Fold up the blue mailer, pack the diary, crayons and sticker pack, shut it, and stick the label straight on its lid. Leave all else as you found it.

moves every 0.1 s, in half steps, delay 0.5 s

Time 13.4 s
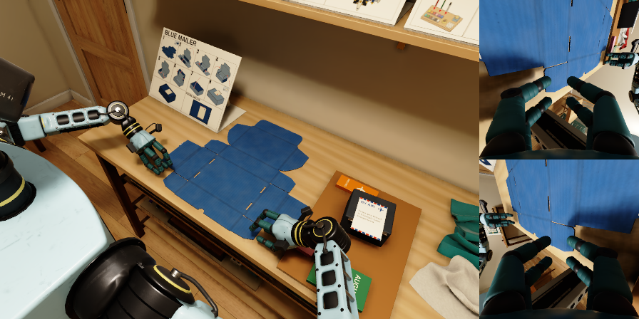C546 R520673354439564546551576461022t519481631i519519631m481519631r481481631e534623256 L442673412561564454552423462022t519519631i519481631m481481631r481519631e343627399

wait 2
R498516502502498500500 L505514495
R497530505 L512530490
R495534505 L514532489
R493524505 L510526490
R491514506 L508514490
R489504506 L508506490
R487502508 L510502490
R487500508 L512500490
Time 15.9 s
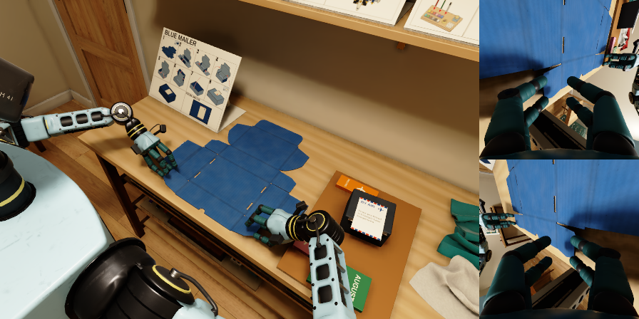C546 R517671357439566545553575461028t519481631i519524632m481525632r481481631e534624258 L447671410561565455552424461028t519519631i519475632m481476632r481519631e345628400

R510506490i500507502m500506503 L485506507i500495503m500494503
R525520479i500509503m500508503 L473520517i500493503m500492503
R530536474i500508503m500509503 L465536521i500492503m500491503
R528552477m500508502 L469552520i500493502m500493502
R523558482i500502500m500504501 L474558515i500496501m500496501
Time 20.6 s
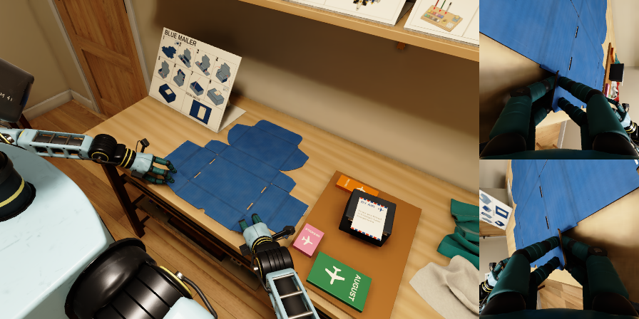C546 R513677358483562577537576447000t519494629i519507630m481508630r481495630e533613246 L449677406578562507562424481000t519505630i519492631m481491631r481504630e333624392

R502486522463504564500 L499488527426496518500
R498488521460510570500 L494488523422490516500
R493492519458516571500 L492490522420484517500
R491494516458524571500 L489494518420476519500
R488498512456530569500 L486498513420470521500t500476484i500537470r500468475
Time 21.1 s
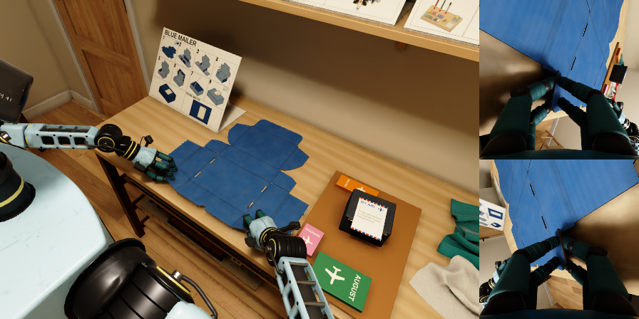C546 R515676359474568569527574438000t518494629i519507630m481508630r481495630e534615249 L450676407574567496567426493000t519505630i519492631m481491631r481504630e336625395

R485502507451536568500 L483500507419462525500
R482504503445540567500 L482502501421460533500
R481504497438542562500 L483504497422458541500
R485502495431542559500 L487502494423458548500
R488502492426542554500 L490502490426458554500
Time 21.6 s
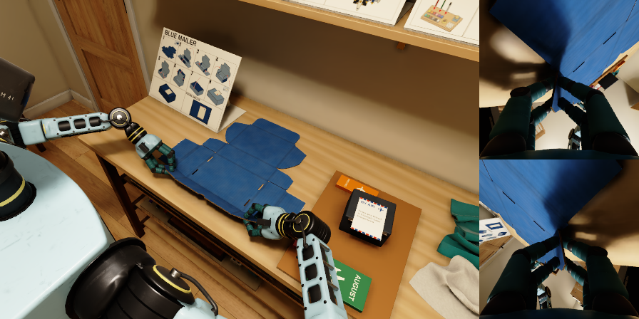C546 R515674363444564553483553417000t519494629i519507630m481508630r481495630e534626259 L448674413567564463574447541000t519505630i519492631m481491631r481504629e343629398

R490502490423542548500 L494502487430458560500
R490500492421540545500 L494500489432460563500
R491500496418536541500 L496498491437464566500
R493502497417532537500 L499500494440470570500t500475484m500538471r500469476
R496506499417526533500 L502502498443474569500
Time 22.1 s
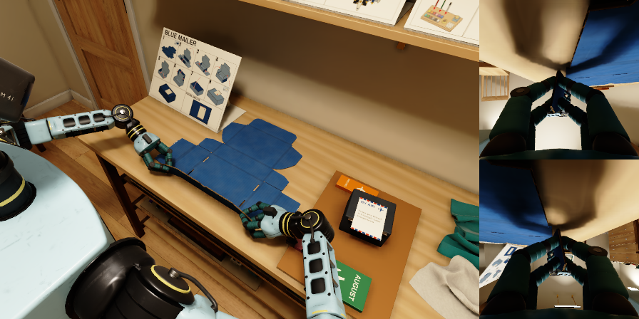C546 R512674363431556546444500417000t518494629i519507630m481508630r481495630e534629264 L445674413565556449562500578000t519505630i519492631m481491631r481504629e346630399

R496508503424520528500 L504504499451480564500
R499506504437514522500 L506506499461486554500
R497504505454508514500 L506504497473492540500
L503502495484496523500
L501502496
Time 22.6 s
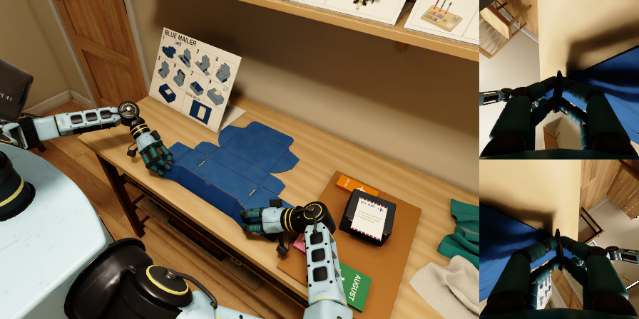C546 R510674362425556536435446447000t518494629i519506630m481508630r481496630e535629269 L444674411556556439531554578000t518505630i519493631m481491631r481503629e351630402

R496502499496500501500
hold
hold
hold
R495504497 L499502494
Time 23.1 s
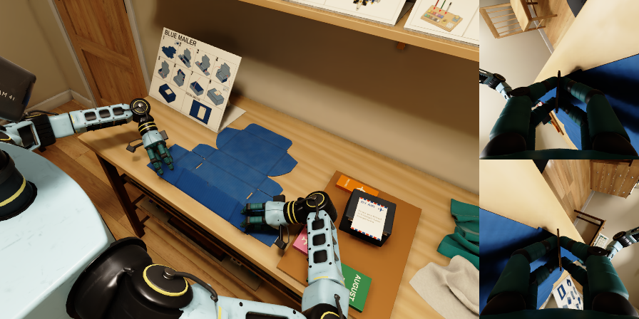C546 R510674363419555521442421482000t518493629i519506630m481507630r481495630e535630279 L445675411544555429499579561000t518505630i519493630m481492630r481504629e359631406

R495504495 L499502492 B502500500
R492504491 L496502489 B504500500
R492504487 L493502485 B506501500
R489502484 L492502481 B508501499
R486502480 L488502478 B510501499
R484502479 L487502474 B511501499
R483504473 L484502470 B512502499
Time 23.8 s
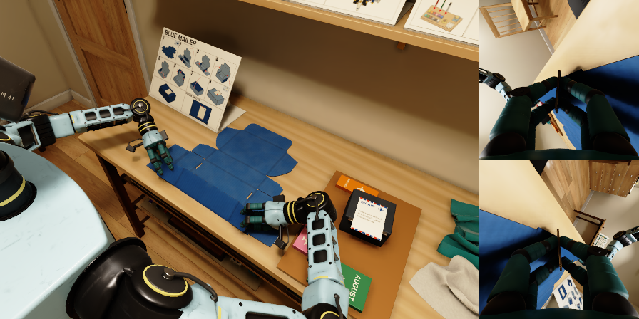C546 R510674363419555520442420483000t518493629i519506630m481507630r481495630e536630279 L445675411543555429498580560000t518505630i519493630m481492630r481504629e360631406

R480502469 L482502467 B514502499
R478502467 L481502465 B515501499
R478504467 L481502465 B515501499
R477504465 L481502463m500537472r500469477 B515502499
R477504465 L481502461 B516502499
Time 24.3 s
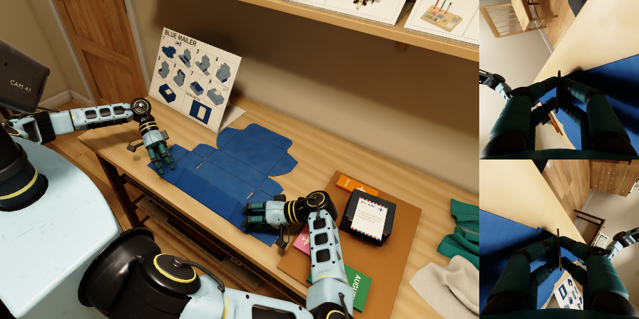C546 R510674363419555521442420483000t518493629i519506630m481507630r481495630e538629279 L445675412543555429498580560000t518505630i519493630m481492630r481504629e359630409

R477502465 L479502461 B515502499
R478502467 L481502463 B514502499
R478502467 L481502465 B514501499
R478504469 L482502467 B513501500
R483504473 L484502468 B511501500
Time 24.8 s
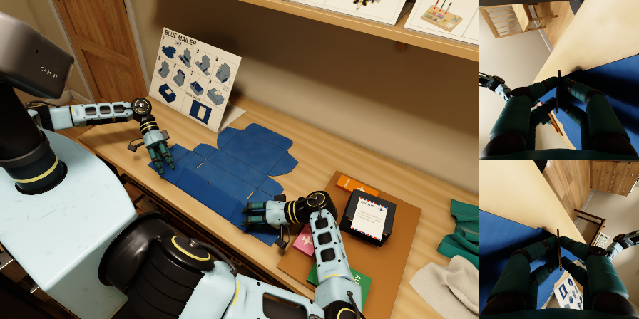C546 R511674363419555521442420484000t518493629i519506630m481507630r481495630e542627279 L445675412543555429498580561000t518506630i519493630m481492630r481504629e356628414

R483504475 L487502472 B510501499
R484502479 L487502474 B508501499
R489502482 L490502479 B506501500
R489502486 L493502483 B504501500
R492504489 L496502487
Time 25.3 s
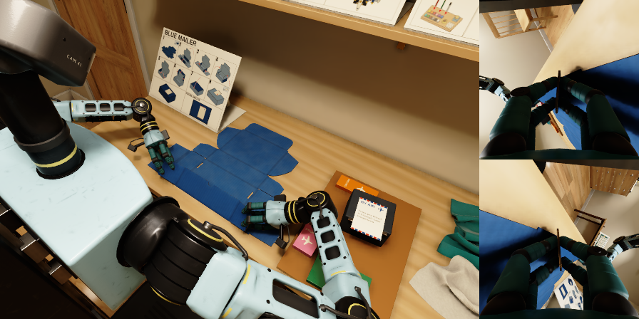C546 R511674363419555521442420484000t518493629i519506630m481508630r481495630e546624279 L445675412543555428499580560000t518505630i519493630m481492630r481504629e355625419

hold
R495504497500498498500
hold
hold
R495502497504496497500 L499502496504502497500
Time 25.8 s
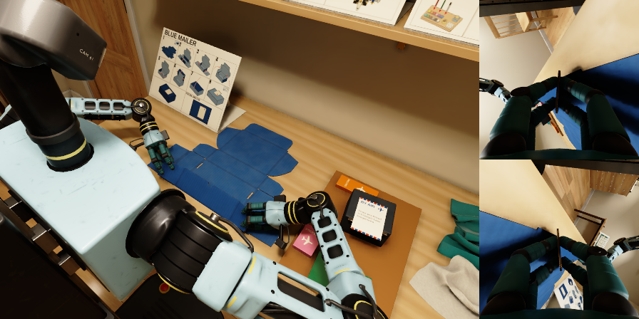C546 R511674363419555521442420484000t518493629i519506630m481508630r481495630e548621279 L445675411543555428499580560000t518506630i519493630m481492630r481504629e354623422

R493504493526490489500t500522487m500465474r500534472 L494502491518508476500
R490506488553482480500 L487502486537514455500
R487504482574474472500 L485502482549524436500
R487504482583468467500 L485502482556530429500
R487504486587464464500 L489504486560538428500
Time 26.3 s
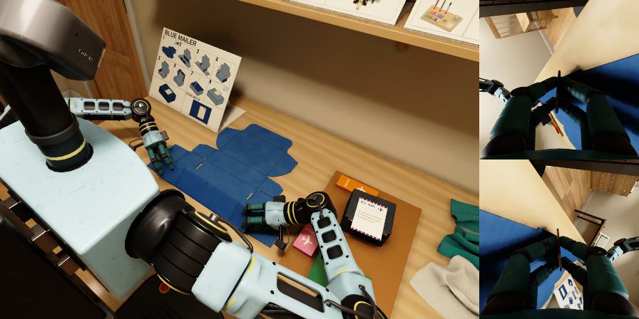C546 R510674363419555521442420484000t518493629i519506630m481508630r481495630e547621279 L445675411543555428499580560000t518506630i519493630m481492630r481504629e354623422

R490504490585458462500 L492504489561542432500
R493504495579448463500 L499502492560552436500
R494502503570440463500 L504500497557560443500
R498500513559430467500 L513498502549570455500
R498498521546422471500 L521496506541578466500
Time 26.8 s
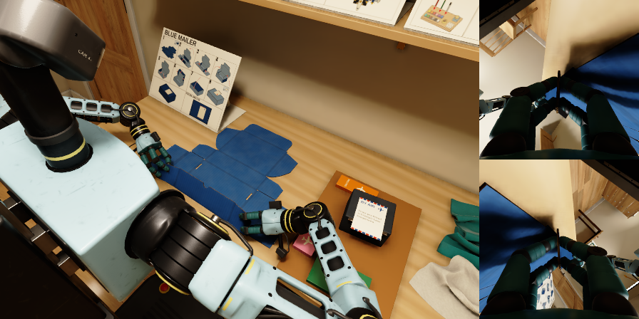C546 R509675360424556533436446445000t518493630i519505630m481507630r481495630e547616272 L443675409555556437533554577000t518505630i519493630m481493630r481505630e347617419

R499498531529418479500 L532494508529584479500
R499498537516416485500m500466475r500536471 L536494510519584491500
R494500536506426489500 L536494508514574497500
R492500526504442491500 L529496503510556498500i500536470m500535473
R492502501507484493500 L507498495509516494500
